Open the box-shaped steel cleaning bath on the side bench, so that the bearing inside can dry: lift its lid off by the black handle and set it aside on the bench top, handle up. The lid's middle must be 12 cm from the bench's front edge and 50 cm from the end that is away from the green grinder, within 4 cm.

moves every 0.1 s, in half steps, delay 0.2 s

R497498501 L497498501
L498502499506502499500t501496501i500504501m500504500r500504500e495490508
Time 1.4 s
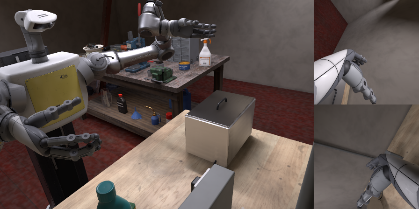C527 R457561358588490546546542422104t509490633i525612635m507613635r489613631e354631351 L544537485573490432434462435104t509510633i525388635m507387635r489387631e502578572

L498510496512506496500t501493501i500507501m500507500r500507500e483478527
L497520493524512492500t502490500i500510500m500510500r500510500e472472539
L497530491535516489500t502490500i500510500m500511500r500510500
L495536490541518488500t502491500i500510500m500511500r500511500
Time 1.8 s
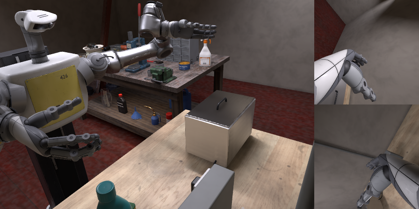C527 R457561358588490546546542422104t509490633i525612635m507613635r489613631e354631351 L544540483569494428430471435091t510502634i525396636m506394635r489394631e499573577

L494540487545520486500t502491500i500510500m500511500r500511500
L493540486547522485500t502490500i500510500m500510500r500511500
L491540485548522488500t502490500i500510500m500511500r500511500
L491540485546522487500t501497500i500504500m500505500r500505500
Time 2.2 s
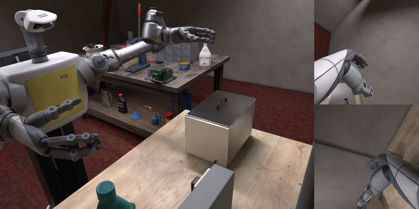C527 R457561358588490546546542422104t509490633i525612635m507613635r489613631e354631351 L543551479557517419418503443063t512489634i525410636m506410635r489410631e491568586

L491540485547522485500t501497500i500504500m500504500r500504500
L491540485547522485500t500497500m500502500
L491540485546522487500t501496500
L492540483546520487500t500492499i500505499m500503499
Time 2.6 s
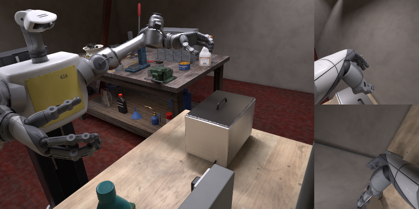C527 R457561358588490546546542422104t509490633i525612635m507613635r489613631e354631351 L541560476548537420412527460053t513485634i525415636m506415635r489415631e485559591

L493540481547520485500t500499500i500501500m500501500
L494540480546522487500
L496540481546522487500i500498500m500499500
L497540479547522485500m500499500
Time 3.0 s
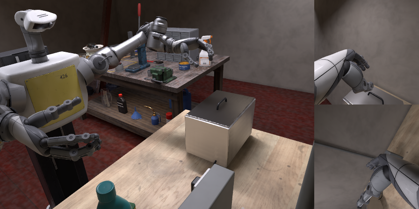C527 R457561358588490546546542422104t509490633i525612635m507613635r489613631e354631351 L540571472541560431412545488048t513481634i525417636m506417635r489415631e485559590

L500540478547522485500
L503540476546522487500
L507538474546522487500
L512536474545520486500
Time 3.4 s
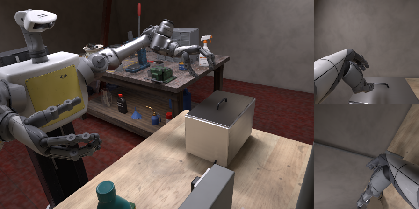C527 R457561358588490546546542422104t509490633i525612635m507613635r489613631e354631351 L541581468538578450418553520050t513482634i525416635m506416635r489415631e491564585

L515534476542518487500
L515526481535516489500
L511516486527512491500
L506508494516508494500
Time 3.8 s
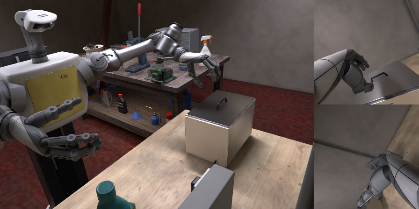C527 R457561358588490546546542422104t509490633i525612635m507613635r489613631e354631351 L544589463540587470427550548050t513482634i525416635m506416635r489415631e498570577

hold
L497498501
hold
hold
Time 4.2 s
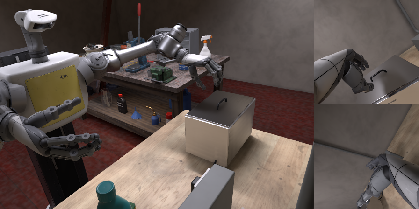C527 R456561358588490546546542422104t509490633i525612635m507613635r489613631e354631351 L545590463541588475431548554050t513482634i525416635m506416635r489415631e499570576

hold
hold
L496496502
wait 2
L498498499
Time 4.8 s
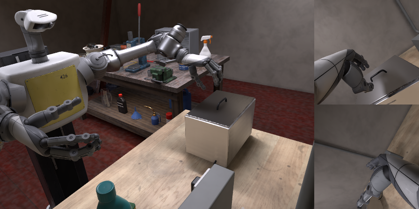C527 R457561358588490546546542422104t509490633i525612635m507613635r489613631e354631351 L545590463541588475430548554050t513482634i525416635m506416635r489415631e499570576

L504506491t501496500i500504500m500504500r500504500
L513516480t501495500i500505500m500505500r500505500
L522524474i500505500m500505500r500505500
L524530470t501496500i500505500m500505500r500505500
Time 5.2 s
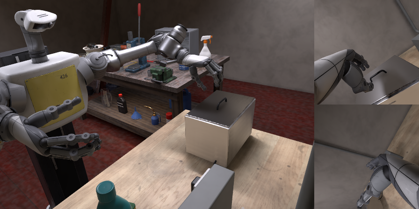C527 R456561358588490546546542422104t509490633i525612635m507613635r489613631e354631351 L547592461541588475430548554044t514479634i525420635m506419635r489419631e501573573

L522530474500498500500t501496500i500505500m500505500r500505500
L519528479i500505500m500505500r500505500
L513522487t501497500i500505500m500505500r500505500
L507516493t501496500i500505500m500505500r500505500
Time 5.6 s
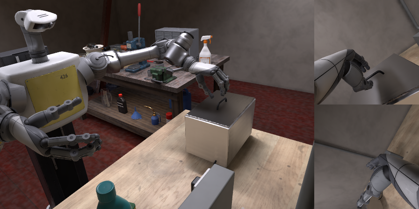C527 R457561358588490546546542422104t509490633i525612635m507613635r489613631e354631351 L553599455541588476430547553033t514475634i525426635m506426635r489425631e505579567

L505510496i500505500m500505500r500505500
L502508497t501496500i500505500m500505500r500505500
L501504498t501496500i500505500m500505500r500505500
L501502498t501496500i500505500m500505500r500505500
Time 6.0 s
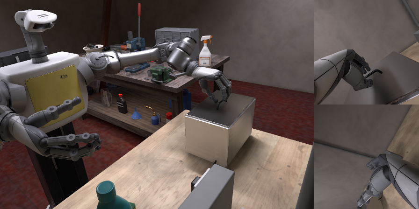C527 R457561358588490546546542422104t509490633i525612635m507613635r489613631e354631351 L555602453541588476430547553023t515471634i525432635m506432635r489431631e505581566

L498502499t501496500i500505500m500505500r500505500
L498502499t501496500i500505500m500505500r500505500
L498502499t501496500i500505500m500502500r500505500
L500502500t501496501i500506500m500499500r500505500
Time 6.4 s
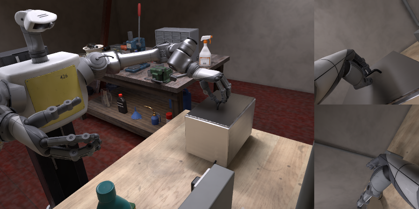C527 R457561358588490546546542422104t509490633i525612635m507613635r489613631e354631351 L555603453541588475430548553012t516466634i525438636m506438636r489437631e506582565

Lt501496501i500506500r500501500
L499500502t501495500
Lt500496499i499503499m500502500r500502499
Lt501491497i498507497m500504499
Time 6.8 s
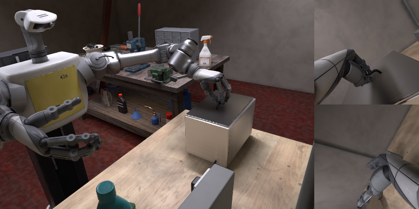C527 R457561358588490546546542422104t509490633i525612635m507613635r489613631e354631351 L555604453541588475430548553006t516462635i525442637m506437636r489440632e506582565

L497500501t501485494i498510495m500506498r500504499
Lt501484494
Lt501483494i498511496m500504498
Lt501484495m500503499r500504498
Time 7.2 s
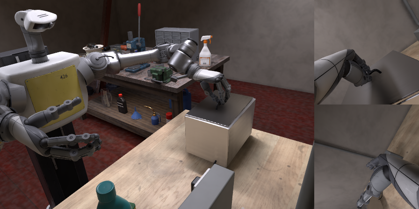C527 R457561358588490546546542422104t509490633i525612635m507613635r489613631e354631351 L555604453541588476430547553001t517459634i525444635m506441634r489441632e506582565

Lt501484495
Lt501484495
Lt501484494
L497496501t501484494
Lt501484494
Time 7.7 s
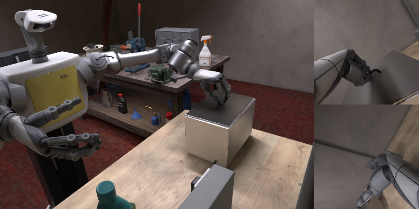C527 R457561358588490546546542422104t509490633i525612635m507613635r489613631e354631351 L555604453541588475430548553000t517459634i525444636m507442634r489441631e506582565

Lt501484494r500503499
Lt501484495
Lt501484495
L496486500t501484495
L494470498t501484494
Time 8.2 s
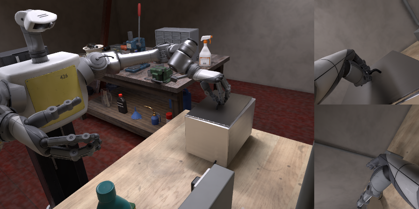C527 R457561358588490546546542422104t509490633i525612635m507613635r489613631e354631351 L555604453541588475430547553000t517459634i525444636m507442634r489441631e506582565

L483454494t501484494
L461442487t501484494
L437440476502502501500t500484494
L420446470501502503500t500484494
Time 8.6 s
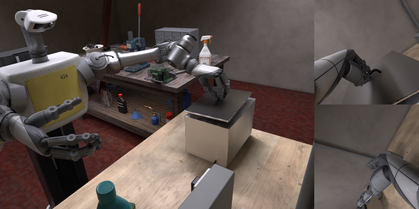C527 R457561358588490546546542422104t509490633i525612635m507613635r489613631e354631351 L551596451541588475430548553000t517459634i525444636m507442634r489441631e507579563

L410452466t500484494
L407460464501502503500t500484494
L405466463t500484494
L403470462501502503500t500484494
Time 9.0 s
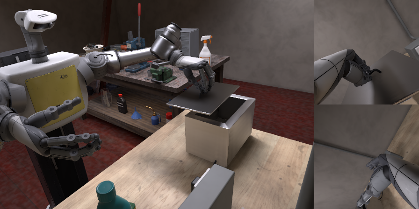C527 R457561358588490546546542422104t509490633i525612635m507613635r489613631e354631351 L533586444539589475430546554000t517460634i525444636m507442634r489441631e510575554

L402474463501502506500t500484494e519492415
L402478463t500484495
L401486462501502503500t500484495
L399494461501502503500t500484495e505470403
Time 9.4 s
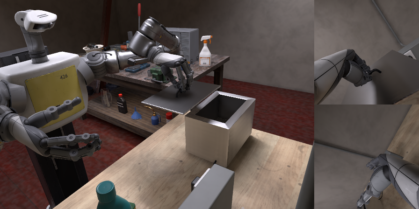C527 R457561358588490546546542422104t509490633i525612635m507613635r489613631e354631351 L509580435537590475429544555000t517460634i525444636m507442634r489441631e514572536

L401506462502502504500t500484494e498450411
L402518463502502504500t500484494e490438415
L410536466501502503500t500484494e485436424
L421554471500502504500t500484494e480448428
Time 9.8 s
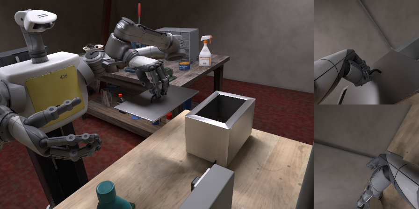C527 R456561358588490546546542422104t509490633i525612635m507613635r489613631e354631351 L488583426535590475429543556000t517460634i525444636m507442634r489441631e514562516

L438572479t500484494e484464440
L453586484502502504500t500484494e484478444
L466592490502502504500t500484494e485482453
L477596495500502504500t500484494e489506457
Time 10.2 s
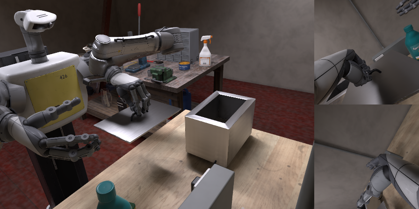C527 R456561357588490546546542422104t509490633i525612635m507613635r489613631e354631351 L477598421533591475429541557000t517460634i525444636m507442634r489441631e510553501

L485600497t500484494e496522462
L492602502t500484495e496534462
L496598502t499484495e495536463
L498596503t499484494e496538466
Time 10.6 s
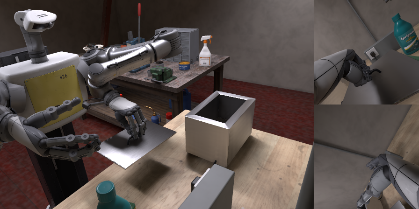C527 R456561357588490546546542422104t509490633i525612635m507613635r489613631e354631351 L473621420531592475428540557000t517459634i525444636m507442634r489441631e507556491

L498586503t499484494e494534468
L500570504t499484494e488520466
L500554504t499484494
L498538503t499484494
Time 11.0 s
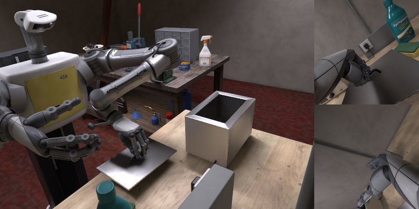C527 R456561357588490546546542422104t509490633i525612635m507613635r489613631e354631351 L473641420531592475428540557000t517460634i525444636m507442634r489441631e505563483

L498530503t499484494
L499520502t499484494e497508491
L499512502t499484494e495494490
Lt499484495
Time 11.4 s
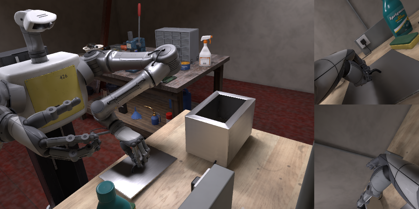C527 R456561357588490546546542422104t509490633i525612635m507613635r489613631e354631351 L473648420531592475428540557000t517459634i525444636m507442634r489441631e505567480

Lt499484495
L500496504t499485495
Lt499484494
Lt499484494i497511495
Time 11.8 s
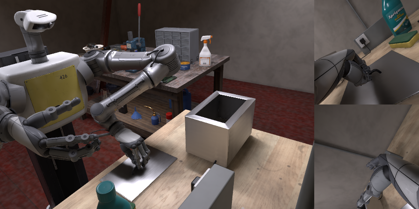C527 R456561357588490546546542422104t509490633i525612635m507613635r489613631e354631351 L473649420531592475428540557000t517459634i525444636m507442634r489441631e504567479

Lt499484494
L501498503t499485494
L502500504t499485495
Lt498485495
Lt498485495
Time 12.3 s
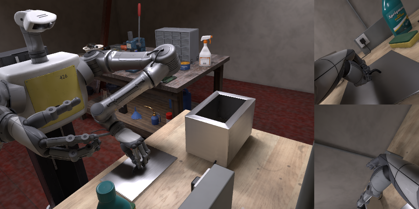C527 R456561357588490546546542422104t509490633i525612635m507613635r489613631e354631351 L473649420531592475428540557000t517459634i525445635m507442634r489442631e504567480

Lt498485494
Lt499488496i498508497r500502499
Lt499496499i499503499m500501500r500501500
L498496503500502500500t500501500i500499500m500499500r500499500
hold
L498496503t500501500m500499500r500499500
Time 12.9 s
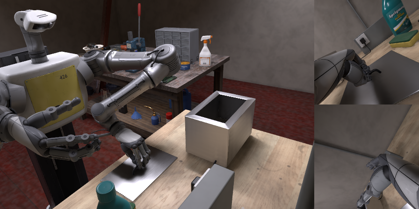C527 R456561357588490546546542422104t509490633i525612635m507613635r489613631e354631351 L473649420531592475428540557001t517460634i525444636m507442635r489441631e504567480

L498496503i500499500m500498500r500498500
L500494504t500502500i500497500m500497500r500496500
L500494504t499506499i500489500m500493500r500492500
L498494503t498510499i500486499m500490500r500490500
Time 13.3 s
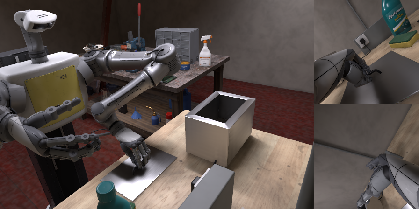C527 R456561357588490546546542422104t509490633i525612635m507613635r489613631e354631351 L473649420531592475429540558005t516462634i525442636m507440634r489440631e505566480

L498492503t498512500i500487500m500488501r500490500
L497490505t498511500i500489500m500488501r500489500
L493486507t498510500i500490500m500488500r500489500e497486498
L490478508t498510500i500490500m500489500r500488500e491470492
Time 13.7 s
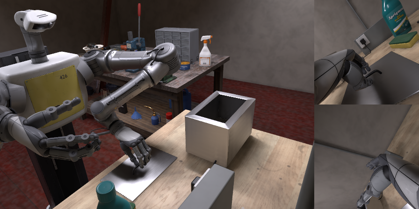C527 R456561357588490546546542422104t509490633i525612635m507613635r489613631e354631351 L473647421531592475429540558030t515474634i525427635m507428635r489428631e504565480

L489462510i500491500m500491500r500491500e485450490
L488444511e489442502
L488426511t500501500e492438516
L491414511
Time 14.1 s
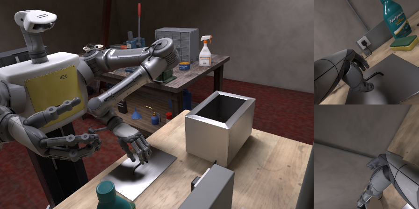C527 R456561357588490546546542422104t509490633i525612635m507613635r489613631e354631351 L471641422531592475429540558053t513484634i525415635m507415635r489415631e502555479

L495414508
L497422505
L498438503
L499458502
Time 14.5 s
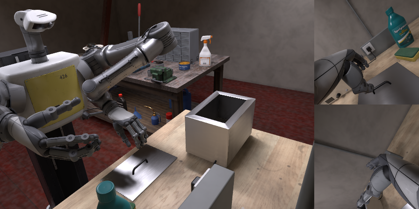C527 R456561357588490546546542422104t509490633i525612635m507613635r489613631e354631351 L469623424531592475429540558055t513485634i525414635m507414635r489414631e500541486

L501478503
L501492503
hold
hold
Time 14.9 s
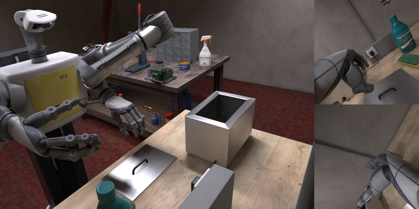C527 R456561357588490546546542422104t509490633i525612635m507613635r489613631e354631351 L469615424531592475429540558055t513485634i525414635m507414635r489414631e500536489

hold
hold
hold
hold
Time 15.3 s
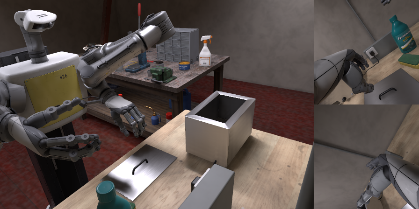C527 R456561357588490546546542422104t509490633i525612635m507613635r489613631e354631351 L469615424531592475429540558055t513485634i525414635m507414635r489414631e500536489

hold
hold
hold
hold
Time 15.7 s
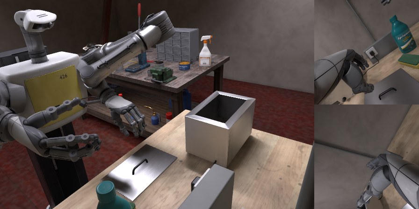C527 R456561357588490546546542422104t509490633i525612635m507613635r489613631e354631351 L469615424531592475429540558055t513485634i525414635m507414635r489414631e500536489

done
